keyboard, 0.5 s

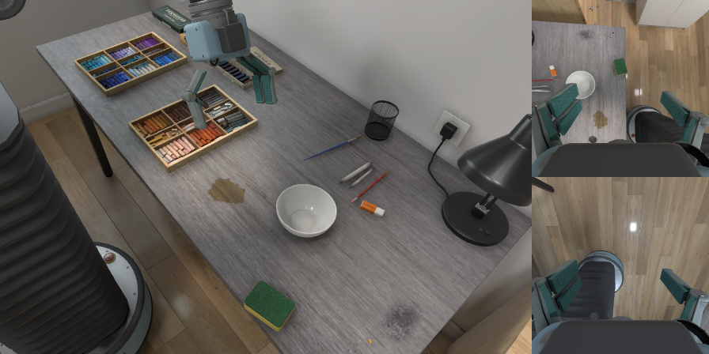R -487 666 35, 0 100 0, -76 0 -64, 120. L -28 408 475, 24 87 -43, -76 -10 -64, 120. Camera 1567, 4 76 65, 100 -5 0

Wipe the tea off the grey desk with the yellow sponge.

L> d108 f47 w4 k13 q10 l6
